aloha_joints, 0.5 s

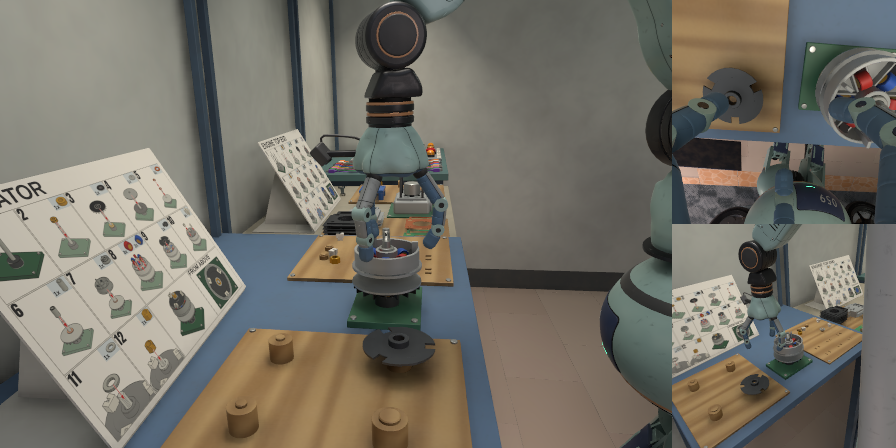R joints -34 13 117 -6 44 135, 340 226 146, 1 0 -100, -12 -99 0, 90, tips 0 -59 147, 43 25 147, -44 25 147. Torso joints 287. Base. Camera 97 789 342, 48 -83 -27, -87 -49 -4
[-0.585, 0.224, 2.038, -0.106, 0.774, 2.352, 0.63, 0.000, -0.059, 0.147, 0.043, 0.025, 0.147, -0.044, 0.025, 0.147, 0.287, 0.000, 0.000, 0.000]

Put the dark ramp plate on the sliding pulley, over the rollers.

[-0.683, 0.325, 2.053, -0.120, 0.665, 2.132, 0.38, 0.000, -0.038, 0.140, 0.029, 0.017, 0.134, -0.029, 0.017, 0.134, 0.287, 0.000, 0.000, 0.000]
